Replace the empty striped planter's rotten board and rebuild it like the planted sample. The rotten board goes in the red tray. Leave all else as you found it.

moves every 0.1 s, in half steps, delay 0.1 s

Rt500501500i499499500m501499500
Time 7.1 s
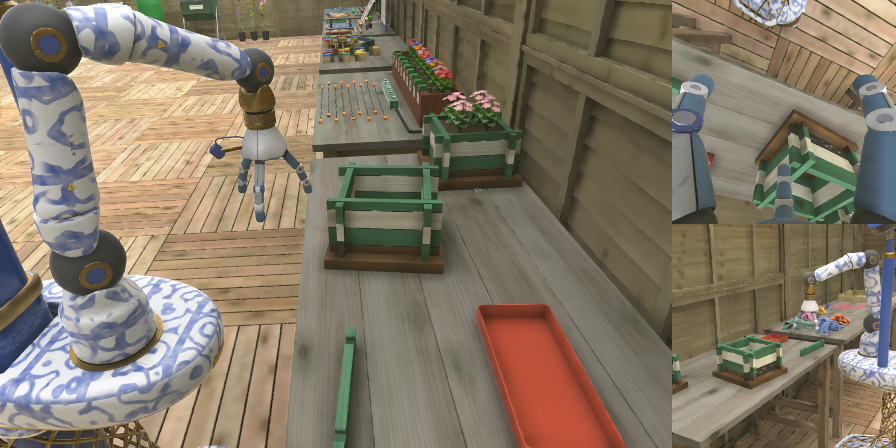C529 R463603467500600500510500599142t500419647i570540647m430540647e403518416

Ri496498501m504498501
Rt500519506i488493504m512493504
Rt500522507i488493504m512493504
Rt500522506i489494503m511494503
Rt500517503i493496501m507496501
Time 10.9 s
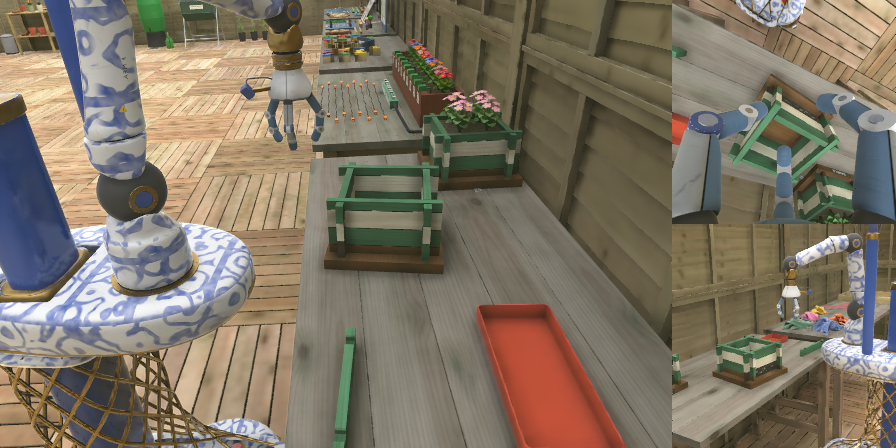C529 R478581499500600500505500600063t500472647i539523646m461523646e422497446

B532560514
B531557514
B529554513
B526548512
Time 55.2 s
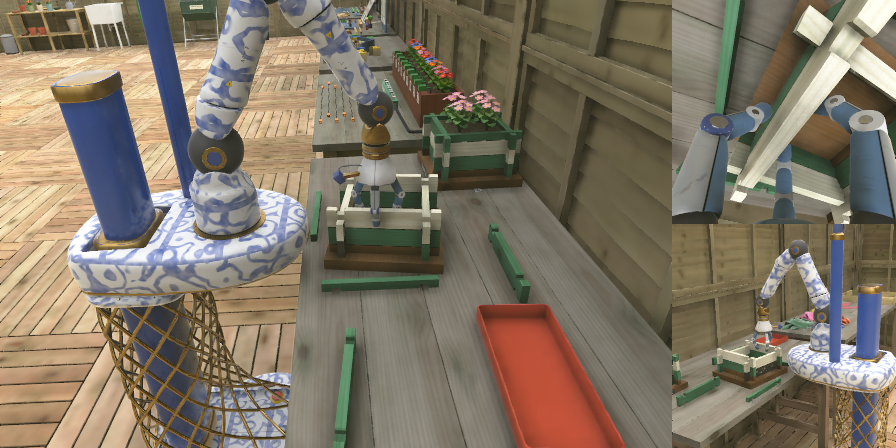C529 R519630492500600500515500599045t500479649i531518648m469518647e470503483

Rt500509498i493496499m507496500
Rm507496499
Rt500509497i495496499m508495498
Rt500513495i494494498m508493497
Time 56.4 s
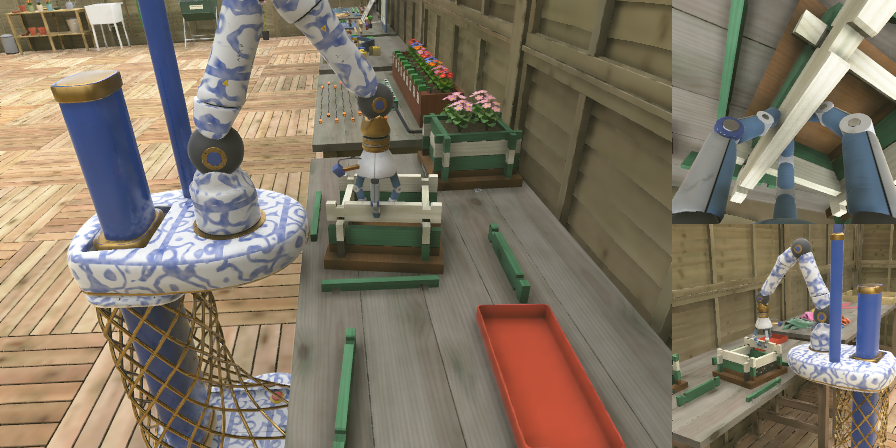C529 R519624491500600500515500599027t500488648i522515647m479516646e464501482

R495478448500494500500
R493494422500492500500
R492510404500490500500
R490530396500490500500
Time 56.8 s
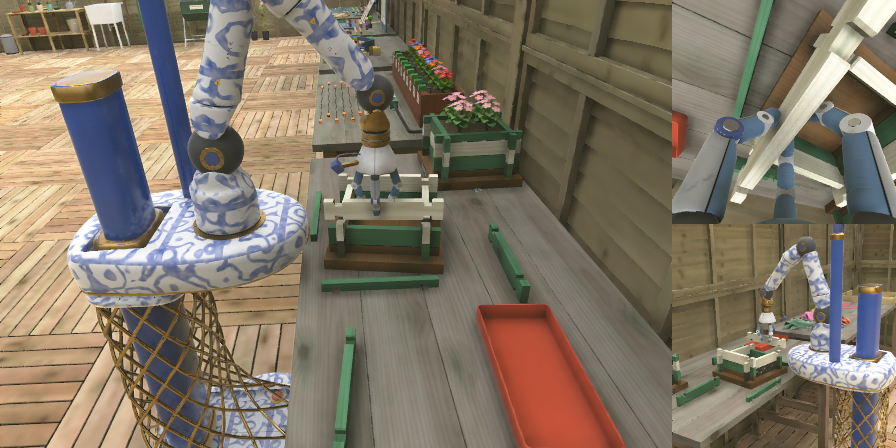C529 R518621479501600500510500600027t500488648i522515647m479516646e461500478

R490548398498488502500
R490566410498490502500
R493582424498492500500
R495592444498494498500
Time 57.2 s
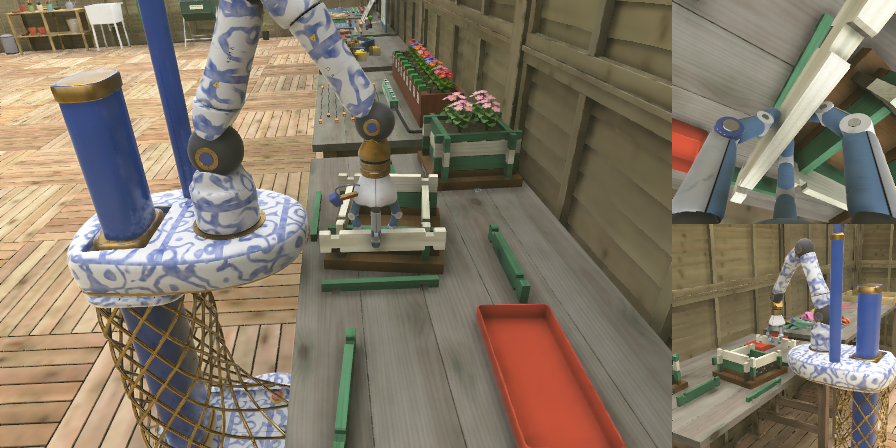C529 R516632459500600500502500600027t500488648i522515647m479516646e472504470

R497592464e577548467
R498578482500498500500e566544477
R498562492e552538483
R498544498e534528487
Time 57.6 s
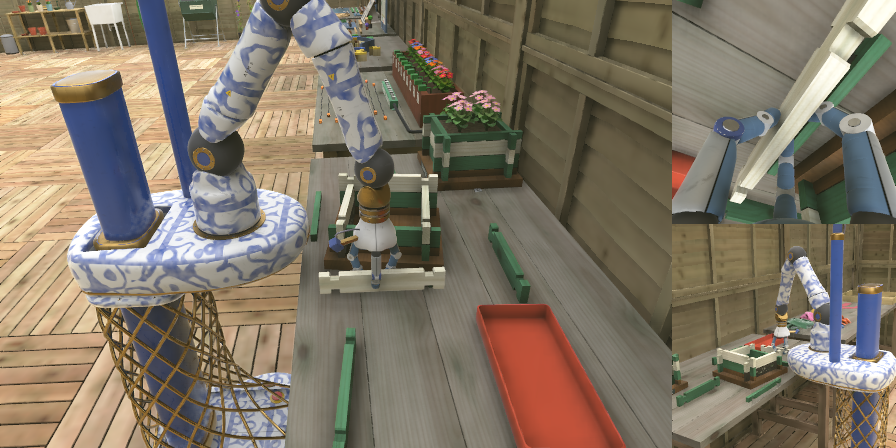C529 R516649452500600500499500600027t500488648i522515647m479516646e486514464

R500530502e522520492
R500514502
hold
hold
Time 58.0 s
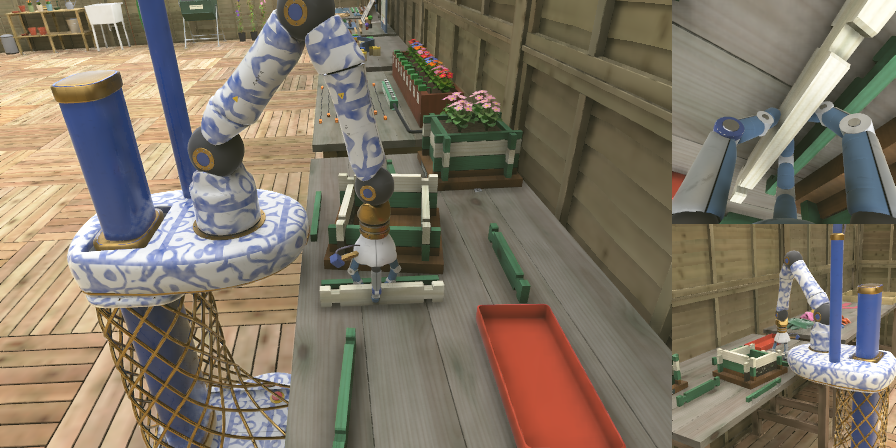C529 R516655452500600500499500600027t500488648i522515647m479516646e489516463

Rt500495499i506503500m494503500
hold
Rt500495499
Rt500495499i507504501m494504500
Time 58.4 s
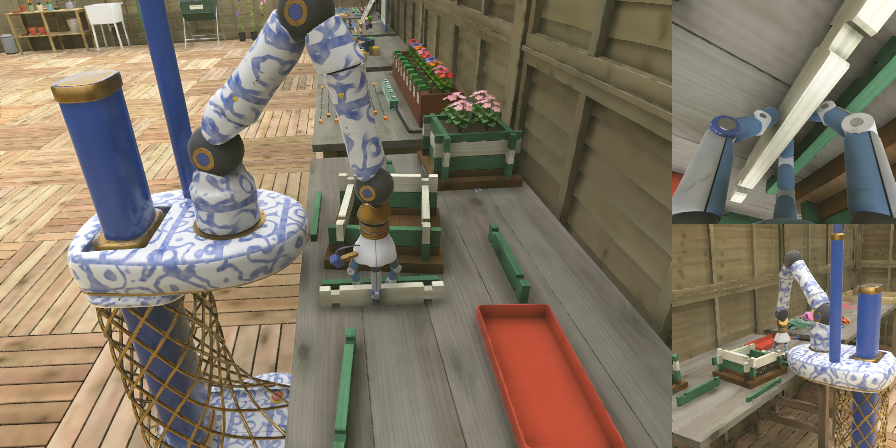C529 R516655452500600500499500600036t500484647i526517647m475518646e489516463

R500500500t500495498i507503500m493503500
Rt500493500i507503500m492503501
Rt500491501i507502499m491502500
Ri506502499m493502500
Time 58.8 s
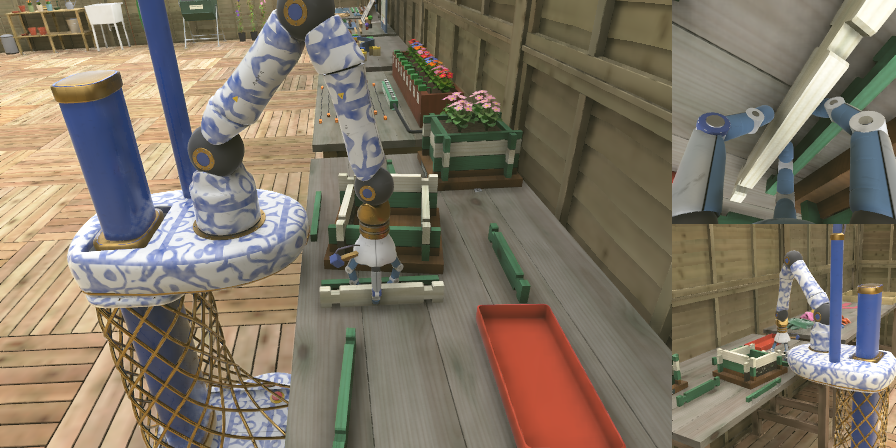C529 R516655452500600500499500600051t500477646i533521647m467521647e489516463

hold
Ri503501500
hold
hold
R500482500
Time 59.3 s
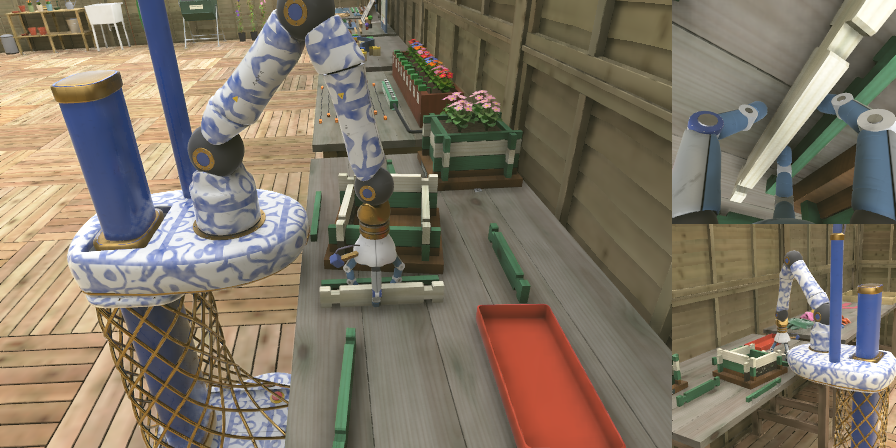C529 R516655452500600500499500600062t500472647i539522647m461523646e489516463

R500464502
R500448510
R502440524
R507436548500502500500
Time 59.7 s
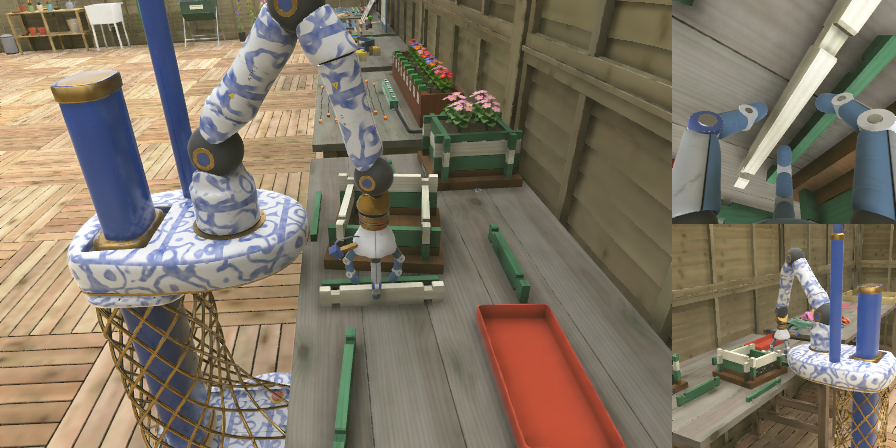C529 R516647454500600500499500600062t500472647i539522647m461523646e481510467

R509438572500504500500
R512444590500504500500
R512452598500504500500
R514458602500504500500
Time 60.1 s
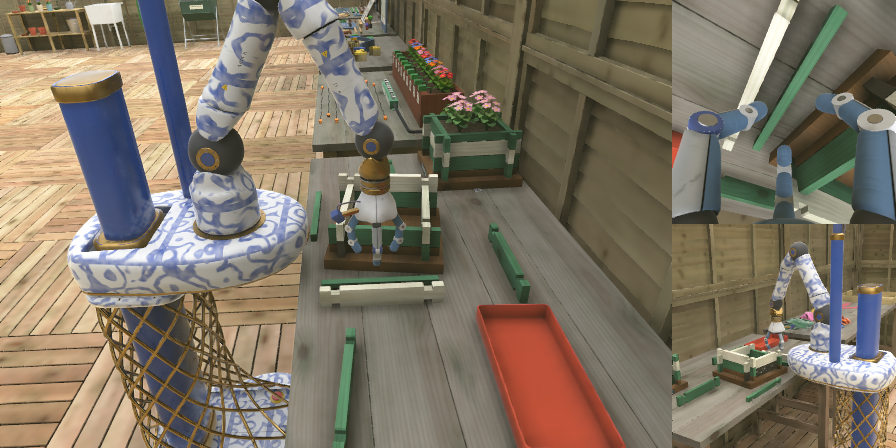C529 R518634469501600499502501600062t500472647i539522647m461523646e472504478

R514462604500504502500
R514464606502506502500
R512468606502506500500
R512470606
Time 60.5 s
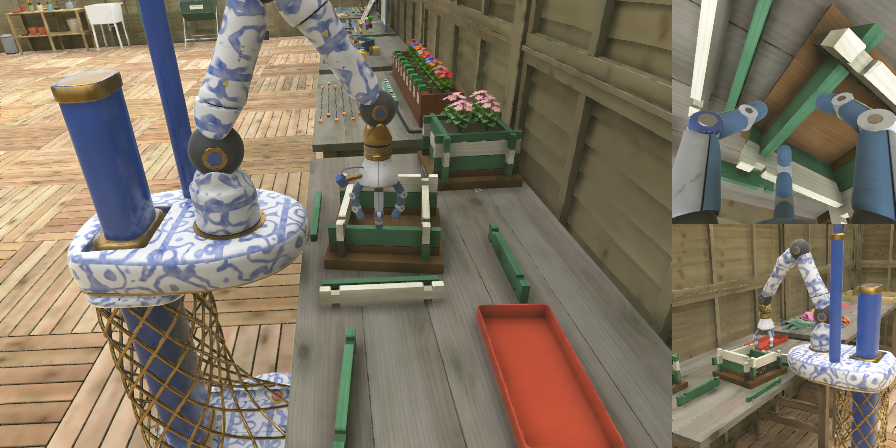C529 R520626491500600499506501600062t500472647i539522647m461523646e467502485

R514472606502504500500
R514476608502506500500
R514478608502506500500
R512482608500504500500
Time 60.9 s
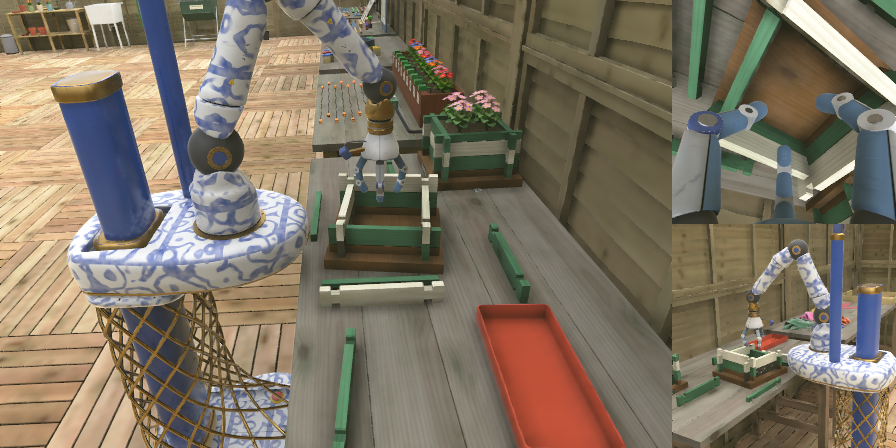C529 R523621514500600499509501600062t500472647i539522647m461523646e468503492

R512486606500504500500
R512492596502504500500
R510496582502504500500e513516542
R507504560
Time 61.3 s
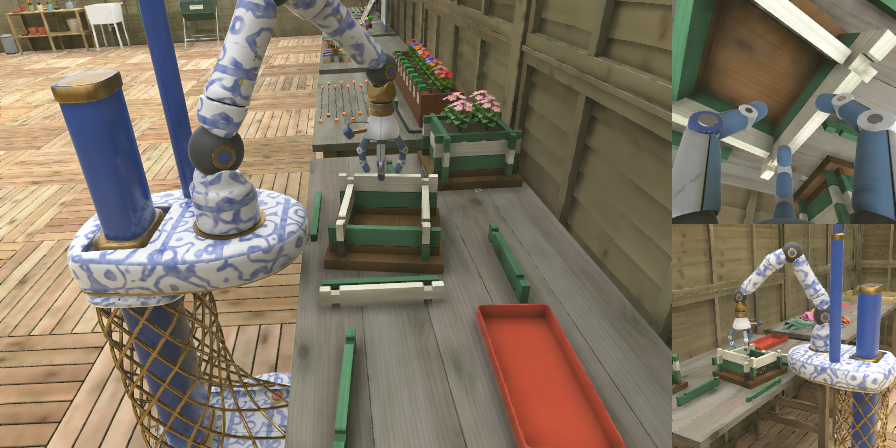C529 R525618535500600499513501599062t500472647i539522647m461523646e472507501

R505510540502502498500
R502510516
hold
R500500500
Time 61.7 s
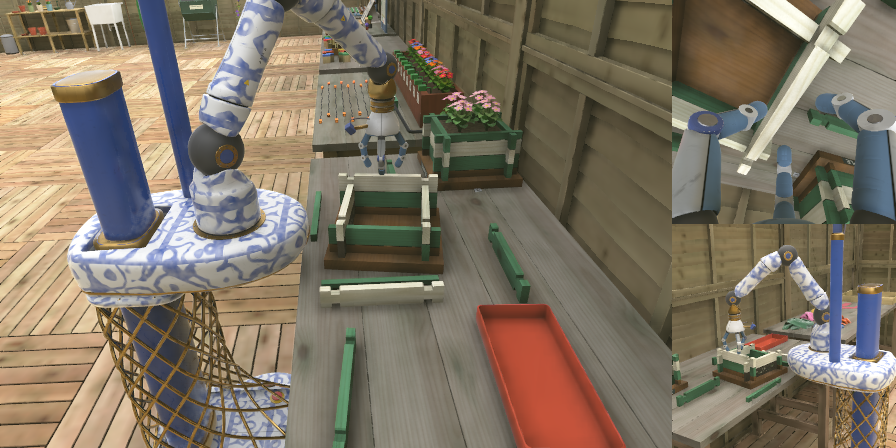C529 R526620542500600499514500599062t500472647i539522647m461523646e473509504

hold
R500502500
R500512498
R498524498500500502500
R498534498
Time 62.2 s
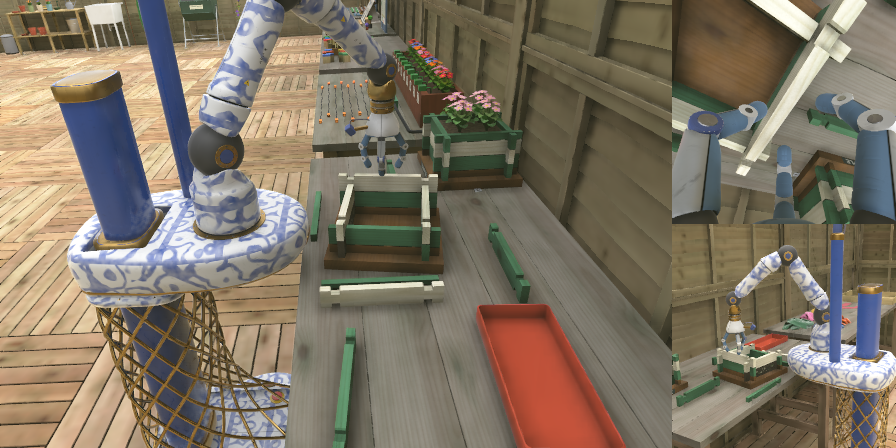C529 R526621542500600500514500599062t500472647i539522647m461523646e474510505

R500538498
R498532496
R498526494
hold
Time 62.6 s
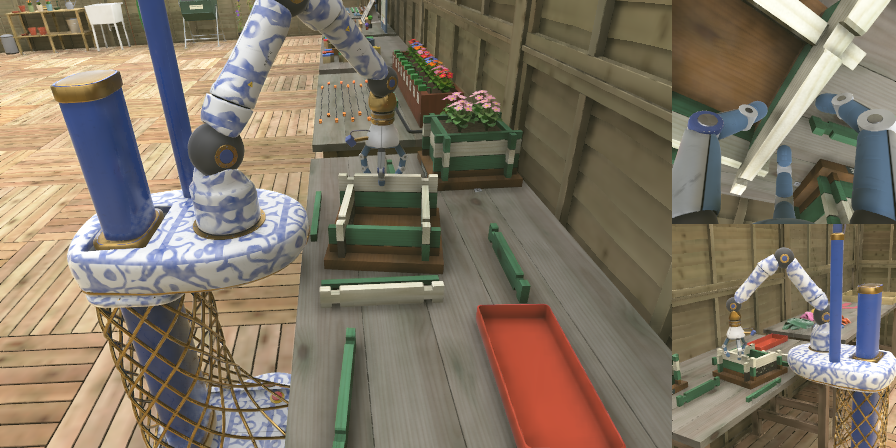C529 R525629541499600500514500599062t500472647i539522647m461523646e477512506

R500504498
hold
hold
Rt500505502i494497501m506496501
hold
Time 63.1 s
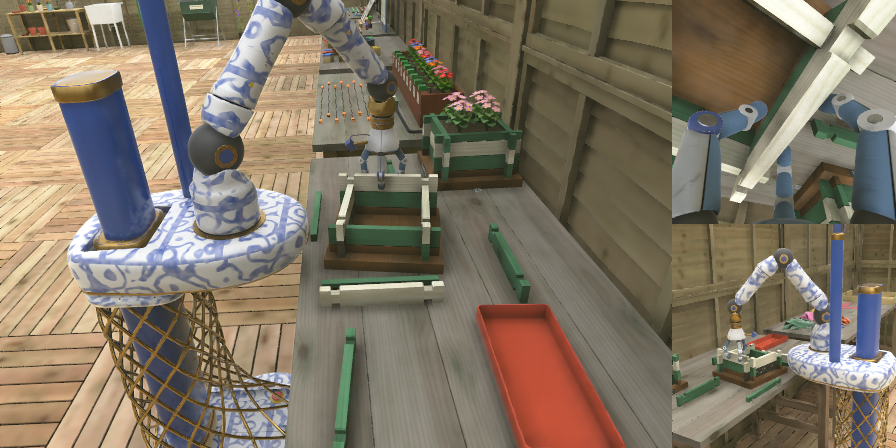C529 R525630541500600500514500599061t500472647i538522647m462522647e477512506

Rt500505502i494497501
Rt500507501i493496500m507496500
Rt500508500i493496500m507496500
Rt500509498i493496499m507496499
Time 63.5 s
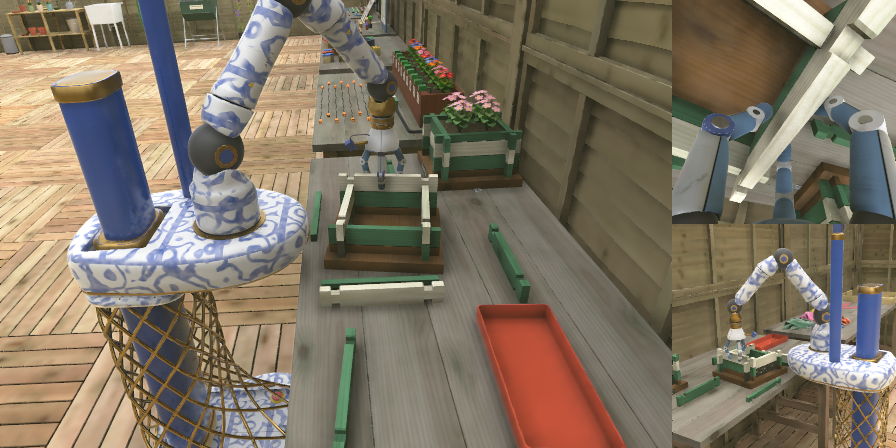C529 R525630541500600500514500599043t500481649i530517648m470517647e477512506

Rt500510497i493496499m507496499
Rt500507498m507496499
Rt500509497i494496499m506495499
Rt500510497i494494499m505494499
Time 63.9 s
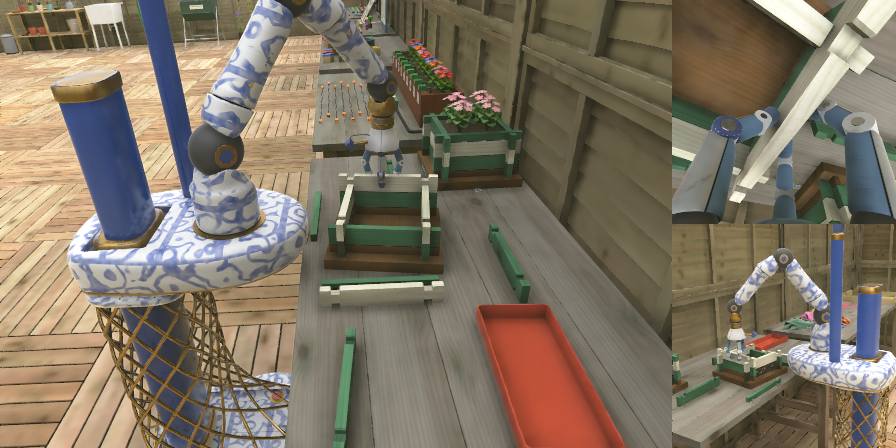C529 R525630541500600500514500599031t500486648i524516647m476516647e477512506

Rt500511496i495493499m505492499
Rt500512495i495491498m504490498
R500498500t500514493i496489497m504489497
R500484500t500516492i497489497
R500468500
